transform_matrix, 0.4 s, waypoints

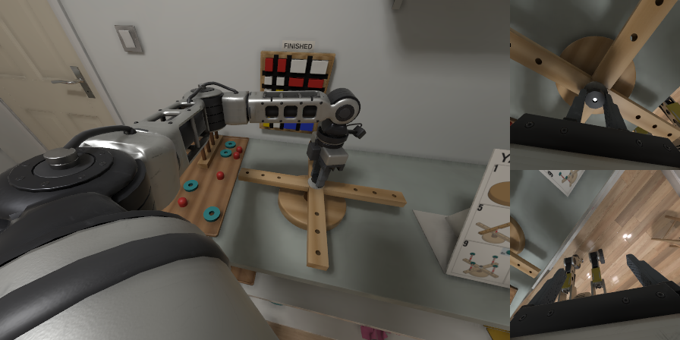R 362 -178 269, 0 0 -100, 0 -100 0, 110. L 476 229 116, 0 0 -100, -57 -82 0, 32. Base. Head 49 41. Camera 95 64 475, 49 57 -66, 76 -65 0
right matrix: 1.000 0.000 0.001 0.362 0.000 -1.000 0.001 -0.178 0.001 -0.001 -1.000 0.269; gripper: 0.110
left matrix: 0.819 -0.574 0.000 0.476 -0.574 -0.819 0.005 0.229 -0.002 -0.004 -1.000 0.116; gripper: 0.032
base: 0.000 0.000 0.000
head: 0.859 0.721

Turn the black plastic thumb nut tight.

right matrix: 1.000 0.000 0.001 0.363 0.000 -1.000 0.001 -0.178 0.001 -0.001 -1.000 0.269
left matrix: 0.819 -0.573 0.002 0.477 -0.573 -0.819 0.004 0.229 -0.001 -0.004 -1.000 0.116; gripper: 0.043
